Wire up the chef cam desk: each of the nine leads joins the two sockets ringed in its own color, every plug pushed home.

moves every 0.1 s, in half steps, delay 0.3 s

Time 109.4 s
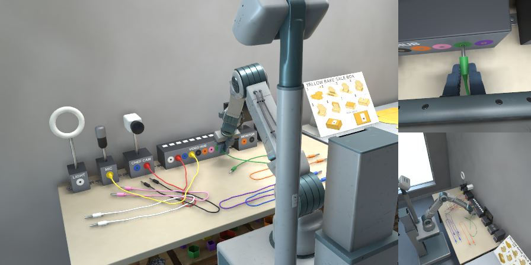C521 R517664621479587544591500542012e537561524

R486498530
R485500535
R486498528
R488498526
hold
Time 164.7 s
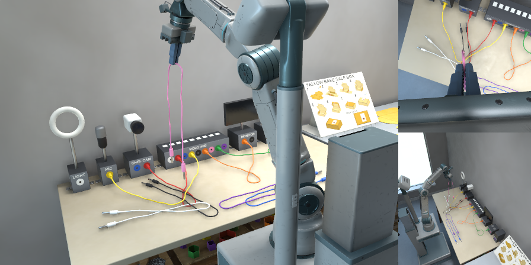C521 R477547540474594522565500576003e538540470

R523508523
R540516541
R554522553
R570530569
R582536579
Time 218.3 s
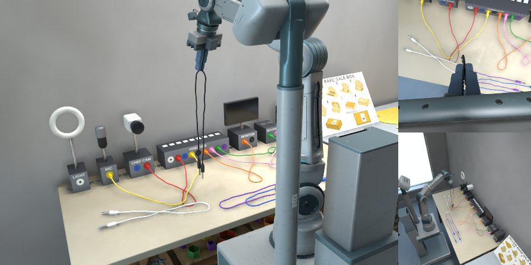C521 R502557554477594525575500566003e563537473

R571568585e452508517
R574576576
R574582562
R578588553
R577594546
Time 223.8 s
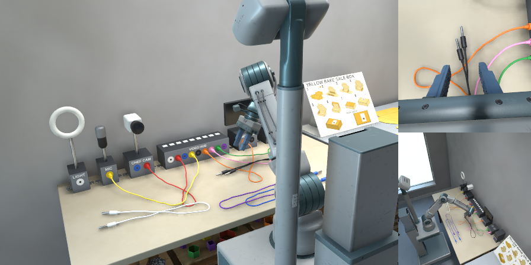C521 R530650590457587477454500589044e543561525

R496510499
hold
hold
hold
R495506497500500500478
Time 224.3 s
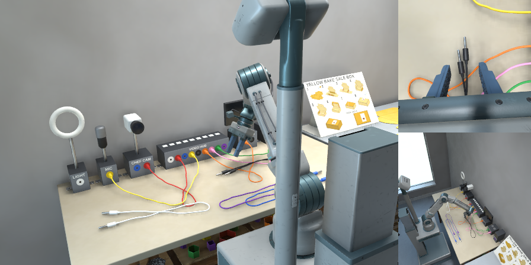C521 R526654588457587475450500587044e541562526

R487512494
R476520489
R469528484502500498500
R461538479
R454544476502502498500
R457546480502502498500e469508494
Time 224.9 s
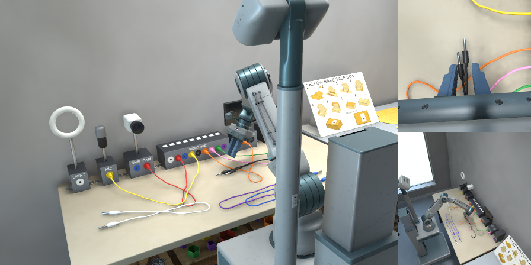C521 R522658586457587475450500587022e539562525

R463544481
R474540488502500498500
R485536492
R493526497
R498518500
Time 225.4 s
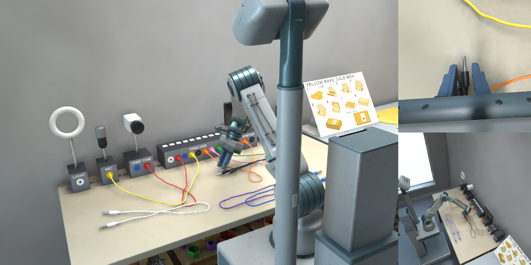C521 R512669581458588477451500587022e533564525

R507508503
R513504506
R520504511
R526504512
R526504512
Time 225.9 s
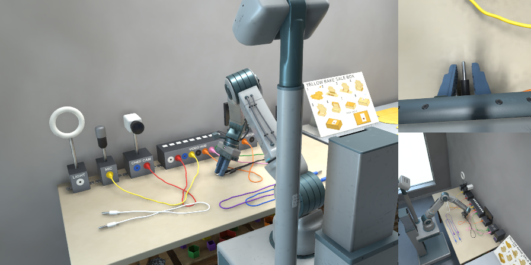C521 R511674581459588477451500587022e532566527

R526504514
R526504514
R526504514
hold
hold
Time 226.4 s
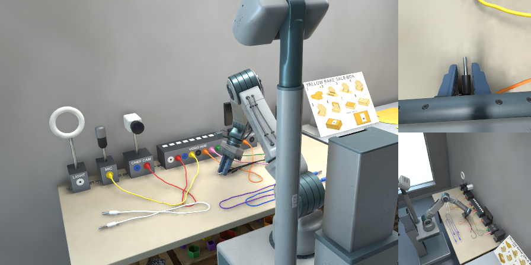C521 R515674583458588476451500587022e535567529

hold
hold
R505488503
R505470503
R506442501e503476475
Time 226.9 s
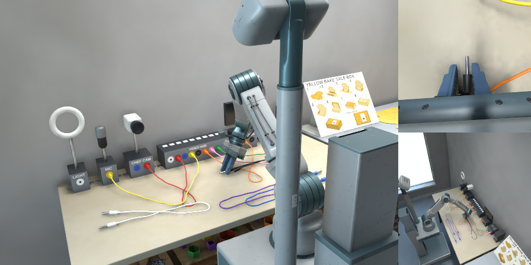C521 R518674584458588477451500587022e535567529

R510422503e508470471
R520410509e516470473
R531414516e522478483
R533452518e518492497
R526494512e510504511
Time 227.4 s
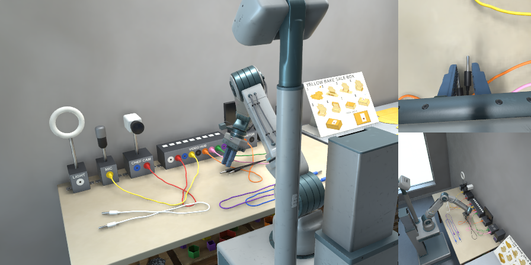C521 R520660585459588477451500587022e538561523

R511516505
R502518500
R498512498
hold
hold
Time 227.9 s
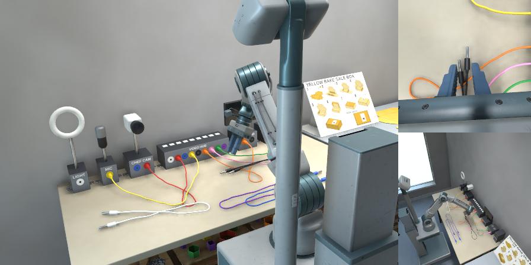C521 R525654588459588477451500587022e540561524

hold
R496506499500502500500
R492512497
R485520494500504500500
R481528493500506500500
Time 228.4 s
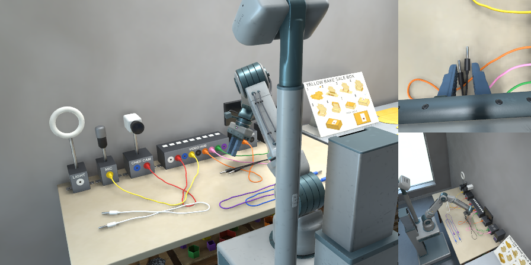C521 R524655588459588477452500588022e540561524

R474538490500508500500
R470546490500508500500
R473548492500508498500
R479544493500508498500
R487538494e485514508
